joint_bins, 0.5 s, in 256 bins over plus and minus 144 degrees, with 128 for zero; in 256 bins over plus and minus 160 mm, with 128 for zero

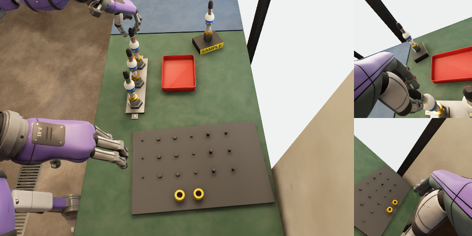R joints 133 31 -66 119 -97 110 -96, 417 -46 381, 0 0 -100, 100 0 0, 96, tips 15 -12 123, 21 106 124, 4 106 125, -13 107 122. L joints 123 85 -96 96 72 -62 34, 505 497 191, 0 0 -100, -95 -32 0, 22, tips 15 -27 125, 23 -64 126, 6 -63 126, -10 -42 57. Torso joints 447. Base. Camera 558 -250 806, 6 51 -86, 98 -18 -4

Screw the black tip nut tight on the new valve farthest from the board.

129 128 128 128 128 128 128 255 128 128 128 128 128 128 128 128 128 128 128 128 133 114 120 123 120 99 180 64 128 127 128 128 128 128 128 128 128 128 128 132 126 128 128 128
